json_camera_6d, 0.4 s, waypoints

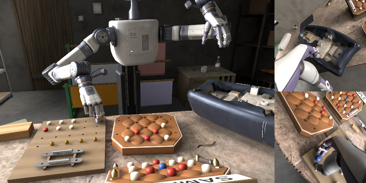R -174 112 838, 3 93 36, 53 29 -79, 27, tips 15 26 124, 23 68 125, 6 67 125, -10 40 66, -21 39 60. L 346 -221 893, 2 93 36, -38 -33 86, 96, tips 15 12 123, 21 -106 124, 4 -106 125, -13 -107 122, -28 -104 102. Base. Camera 436, -2 -93 -36
{"right": {"position": [-0.174, 0.112, 0.838], "rotation": [0.845, -0.213, 0.489, 0.533, 0.294, -0.793], "gripper": 0.027, "thumb": [0.015, 0.026, 0.124], "index": [0.023, 0.068, 0.125], "middle": [0.006, 0.067, 0.125], "ring": [-0.010, 0.040, 0.066], "little": [-0.021, 0.039, 0.060]}, "left": {"position": [0.346, -0.221, 0.893], "rotation": [-0.924, 0.159, -0.348, -0.382, -0.327, 0.865], "gripper": 0.096, "thumb": [0.015, 0.012, 0.123], "index": [0.021, -0.106, 0.124], "middle": [0.004, -0.106, 0.125], "ring": [-0.013, -0.107, 0.122], "little": [-0.028, -0.104, 0.102]}, "base": [0.000, 0.000, 0.000]}

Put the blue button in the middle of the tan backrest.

{"right": {"position": [-0.174, 0.111, 0.838], "rotation": [0.845, -0.214, 0.489, 0.533, 0.294, -0.793], "gripper": 0.014, "thumb": [0.015, 0.031, 0.124], "index": [0.023, 0.059, 0.125], "middle": [0.006, 0.058, 0.125], "ring": [-0.010, 0.040, 0.065], "little": [-0.021, 0.039, 0.060]}, "left": {"position": [0.347, -0.221, 0.893], "rotation": [-0.924, 0.159, -0.348, -0.382, -0.327, 0.864], "gripper": 0.096, "thumb": [0.015, 0.012, 0.123], "index": [0.021, -0.106, 0.124], "middle": [0.004, -0.106, 0.125], "ring": [-0.013, -0.107, 0.122], "little": [-0.028, -0.104, 0.102]}, "base": [0.000, 0.000, 0.000]}
